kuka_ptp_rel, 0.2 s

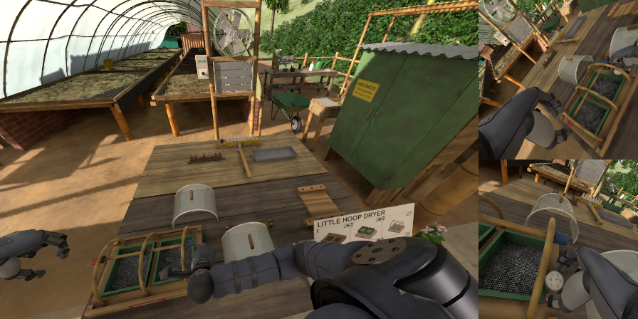R joints 22 18 -75 104 -16 -90 113, 412 -10 74, 18 23 -96, 84 -54 3, 50, tips 15 14 124, 24 79 125, 6 79 125, -10 40 63, -22 39 58. L joints 40 73 -37 114 87 -63 -12, 479 298 332, 0 0 -100, -70 71 0, 29, tips 14 -25 124, 24 -68 125, 7 -69 125, -10 -40 66, -22 -39 60. Torso joints 912. Base. Head -28 38. Camera 126 -40 775, 69 -37 -62, -48 -88 0

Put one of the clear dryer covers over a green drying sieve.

R: PTP_REL {A1 0.52, A2 2.83, A3 0.41, A4 5.29, A5 1.26, A6 -1.42, A7 -2.56}
R: GRIP(46.4)
R: SET_thumb({thumb_x -0.2, thumb_y 3.4, thumb_z 0.0})
R: SET_index({index_x 0.0, index_y -2.1, index_z 0.0})
R: SET_middle({middle_x 0.0, middle_y -2.4, middle_z 0.0})
R: SET_ring({ring_x 0.0, ring_y 0.0, ring_z 1.4})
L: PTP_REL {A1 2.15, A2 -2.48, A3 -3.12, A4 2.24, A5 -1.85, A6 -0.37, A7 1.32}
L: GRIP(29.1)
